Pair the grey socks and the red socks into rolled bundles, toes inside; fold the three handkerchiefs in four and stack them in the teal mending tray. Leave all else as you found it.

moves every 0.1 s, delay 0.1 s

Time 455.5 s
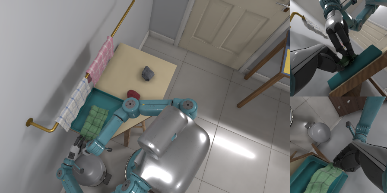C566 R451840316496572569439553441000t515539625i521550626m504547626e510787353 L438843322531538587487593465000t514462626i522450625m504449626e460816228

R502492504498499501500 L501492504494500502500
R502489506497499501500 L501488506491500503500
R502488507497498501500e500493516 L502486506491500504500
R502489507497498502500 L502486506491500504500
R503489507497499502500 L502487506491500504500
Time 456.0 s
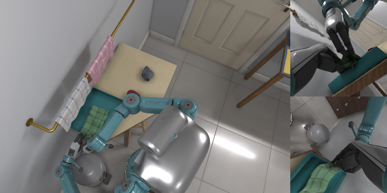C566 R451835318493575566440549437000t515539625i521550626m504547626e510785358 L439838324529549582483587454000t514462626i522450625m504449626e457812223

R503489507497499501500 L502487507491500504500
R503489508497498501500 L502487507491500503500
R504489511496498502500e504494520 L503487509491500504500
R505489513495497502500e505489525 L504488512490500505500
R506489515495497502500e507489527 L505489514488500505500
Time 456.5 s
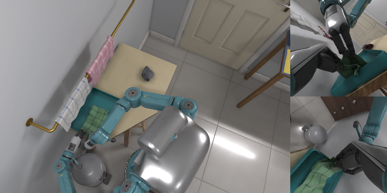C566 R453829322488579560440543432000t515539625i521550626m504547626e512783368 L440832328524564573476577440000t514462626i522450625m504449626e453803220

R506490516494497502500e510499526 L505489515488500505500
R506490517494497502500e512506525 L505488515488500505500
R506491517494497502500 L506489515488499505500
R506491517494497502500 L506490516488499505500
R506492518494497502500 L506490516488499505500
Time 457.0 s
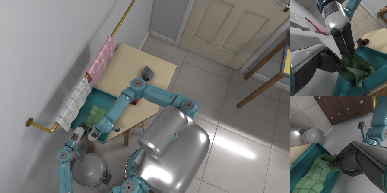C566 R456824330481584551443533425000t515539625i521550626m504547626e518782381 L443827336517581557470559425000t514461626i522450625m504449626e446791224

R507494518494497502500 L506492517488500505500
R507497518494497502500 L506495517488500505500
R507499519494497502500 L506498517488499505500
R507501520493497502500 L506499517489499505500
R507501520493497503500 L507500518489499505500
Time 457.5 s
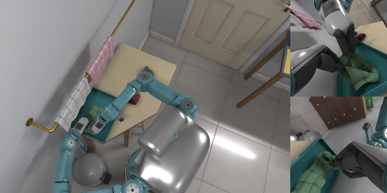C566 R460822340475588540446522419000t515539625i521550626m504547626e527785393 L446825344508592539466539414000t514461626i522450625m504449626e439776235

R507502519494497503500 L507500518488499505500
R507503519494497502500 L506501517488499505500
R507504519493497502500 L506502517489499505500
R506505518493497502500 L506504516490499504500
R506507517494497502500 L505505516490499504500
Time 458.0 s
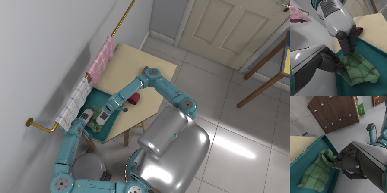C566 R463824349469591528450509414000t515539625i521550625m504547626e540789403 L449826352498598519465518408000t514461626i522450625m504449626e438762251

R506509516495497502500 L505507515490499504500
R506510515494498502500 L506508515491499504500
R505511515494498502500 L505509515492499504500
R505511515494498502500 L505509514491499504500
R505511515495497503500 L505510513491499504500
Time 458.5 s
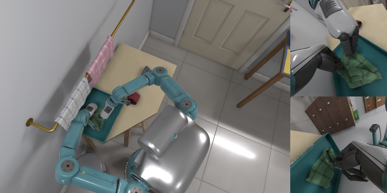C566 R466829357464592516454498411000t515539625i521550625m504547626e551793409 L451830359491600503466499406000t514461626i522450625m504449626e441755268

R505512514495498502500 L505510513492499504500
R505513513495498502500 L504511512493499503500
R504513512496498501500 L504511511494499503500
R504515511496498501500 L504512510495499502500
R504515509497498501500 L503513509495500502500
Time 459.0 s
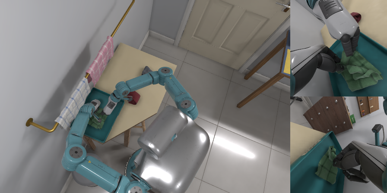C566 R469835363460591507458489410000t515539625i521550625m504547626e561797411 L454835365485598489468485406000t514461626i522450625m504449626e447755282

R503515509497499501500 L503514509495500502500
R503516509497499501500 L503513509495499503500
R503516509497499501500 L503513508495499503500
R503516509497499501500 L503513508495500503500
R502511507497499501500e505502500 L502510506497500502500
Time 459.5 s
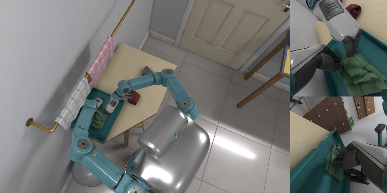C566 R471844368458591501460483410000t515539625i521550625m504547626e566801410 L455842369481596480470475408000t514461626i522450625m504449626e452759291

R501505504
R501501501
hold
hold
Rt501513496i500491497 Li498509497
Rt501506497i500498499m500502499 Lt502492497i499502499m500499499
